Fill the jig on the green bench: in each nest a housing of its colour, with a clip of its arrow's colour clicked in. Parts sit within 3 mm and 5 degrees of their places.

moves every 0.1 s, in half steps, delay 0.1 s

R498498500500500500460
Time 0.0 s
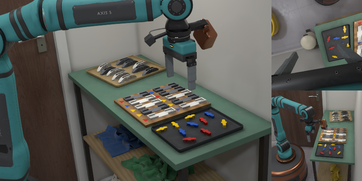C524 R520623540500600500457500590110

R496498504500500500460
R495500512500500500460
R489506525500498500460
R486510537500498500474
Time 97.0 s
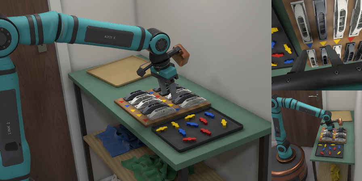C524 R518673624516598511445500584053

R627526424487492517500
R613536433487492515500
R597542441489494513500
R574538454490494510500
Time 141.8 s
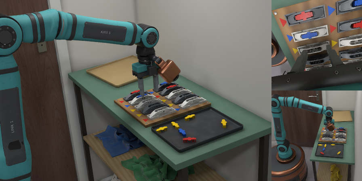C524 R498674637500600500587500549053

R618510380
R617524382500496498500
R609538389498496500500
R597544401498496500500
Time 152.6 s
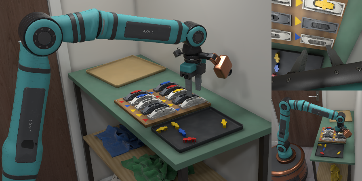C524 R540673624500600500560500580053

R577526352498440498500
R570536365498444498500
R560540381498448498500
R548538408500458500500
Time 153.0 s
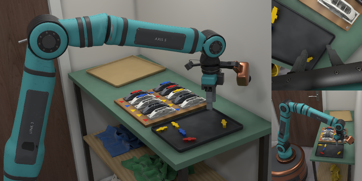C524 R553676601500600500530500595053

R535528432500468498500
R520518459
R507508480498490498500
hold
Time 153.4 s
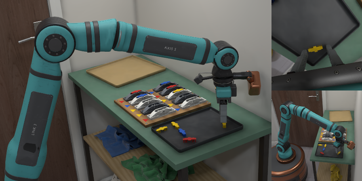C524 R560682588500600501510499599053

hold
R498496502500500500500
hold
R498502502
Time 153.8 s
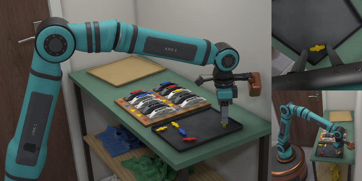C524 R560682587500600500509500600053

R498510502
R498516502
R498516502
R498512502
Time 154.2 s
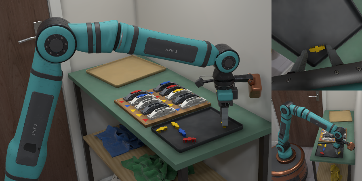C524 R560684587500600500509500600053

hold
hold
hold
R498498500500500500460
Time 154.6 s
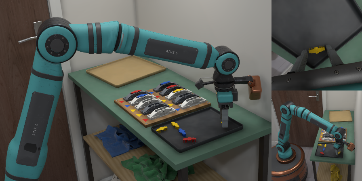C524 R560685587500600500509500600053

R498498500500500500460
R498498500500500500460
R498498500500500500490
R498498500500500500490
R498498500500500500490
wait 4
R494470502500502500500
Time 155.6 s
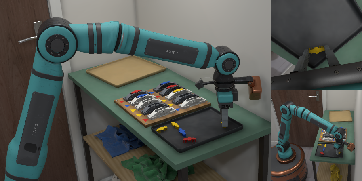C524 R560685587500600500509500600043

R488442507500506500500
R471420519500514498500
R453418532500524498500
R428432549500534500500
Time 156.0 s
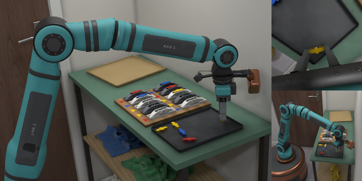C524 R558678588500600500513500599043

R411446564500542500500
R392466579500546500500
R378480588500550500500
R366492594500552500500
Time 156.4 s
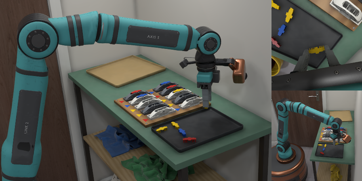C524 R544670598501600500535500594043

R359496599500552502500
R357498601500554502500
R357500601502552502500
R362508597502552500500
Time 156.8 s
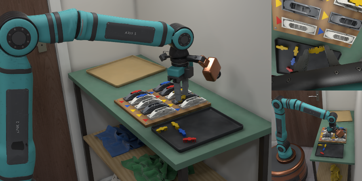C524 R523669614500600499560500580043

R370514590502550500500
R386522580500546500500
R401526569500542502500
R422524554500534502500
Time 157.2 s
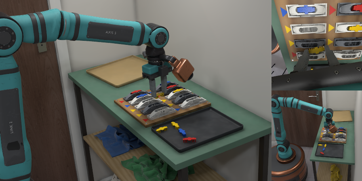C524 R503672628501600500579500561043

R442520539502526502500
R465510524
hold
R494500504500502500500
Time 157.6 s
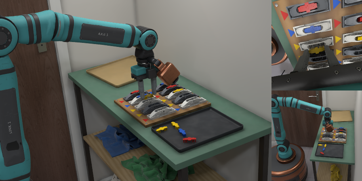C524 R494675634500600500587500550043

hold
hold
hold
R500504498
R500512498
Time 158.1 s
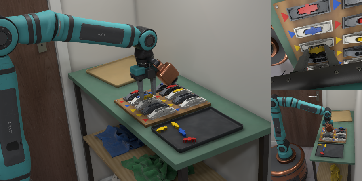C524 R494675635500600500587500549043

R500516498
R500518500
R498514500
R498512500
